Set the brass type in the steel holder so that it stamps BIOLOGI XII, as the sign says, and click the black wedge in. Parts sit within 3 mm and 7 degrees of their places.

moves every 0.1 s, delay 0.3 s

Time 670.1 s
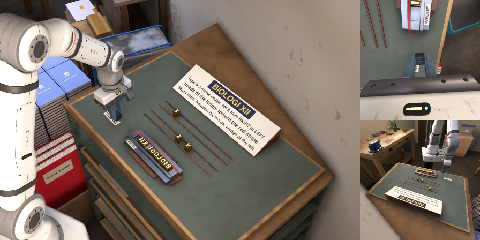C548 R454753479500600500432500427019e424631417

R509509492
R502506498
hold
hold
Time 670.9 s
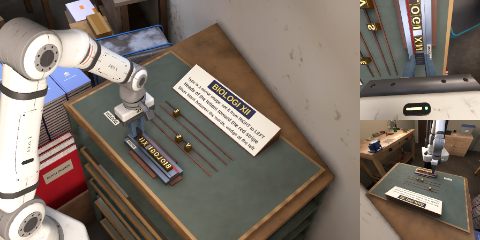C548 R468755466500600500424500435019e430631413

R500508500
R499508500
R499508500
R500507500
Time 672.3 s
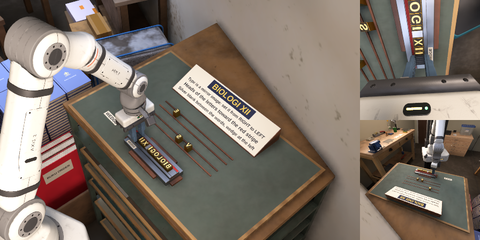C548 R468762467500600500424500435019e433633417

R500516500
R500515499
hold
hold
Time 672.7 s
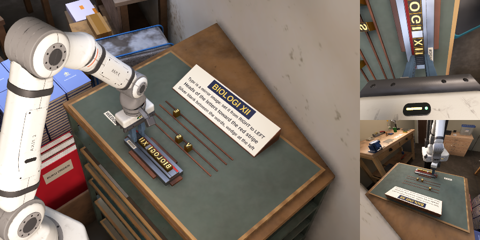C548 R468762467501600500424501435020e433633418

R500510500
R500507500
R500503500
R500500500
R500499500
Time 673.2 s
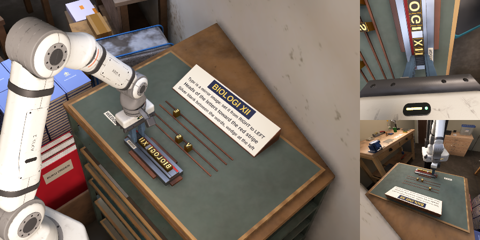C548 R468763467500600500424500435019e434634418

R500498500
hold
hold
R500498500500500500521
hold
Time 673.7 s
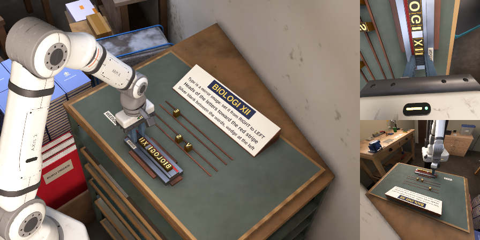C548 R468763467500600500424500435019e433633418

R500498499
hold
hold
hold
R500497500
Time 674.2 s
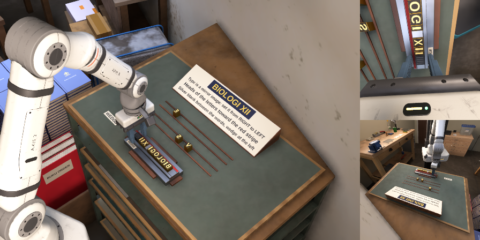C548 R468762467500600500424500435039e433633417

R500492500
R499478499
R498461498
R496449494
R491446487
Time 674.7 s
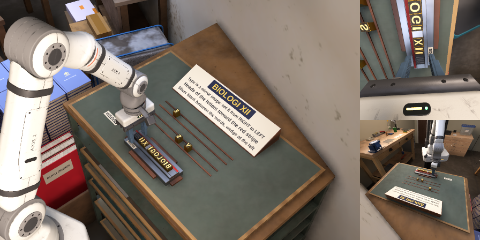C548 R468761467500600500424500435040e433633417

R489456484
R491471487
R495486493
hold
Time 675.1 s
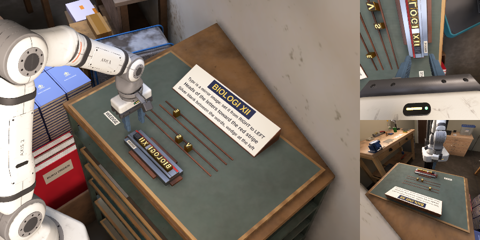C548 R467743464500600500424500435040e424627405

hold
hold
hold
hold
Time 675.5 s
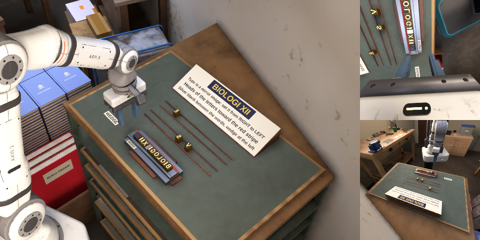C548 R464735460500600500424500435040e419624398

hold
hold
hold
hold
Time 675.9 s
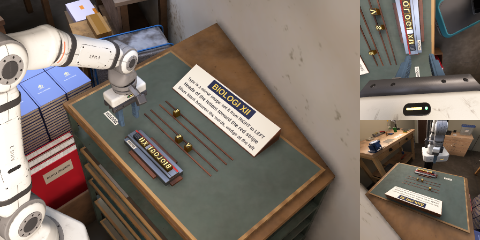C548 R464735461500600500424500435040e419624398

hold
hold
hold
hold
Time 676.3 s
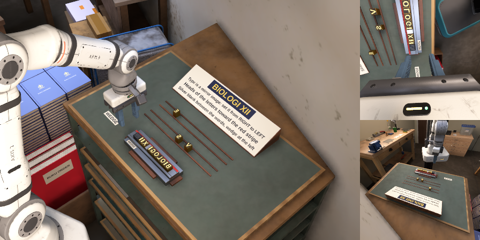C548 R464735461500600500424500435040e419624398

done
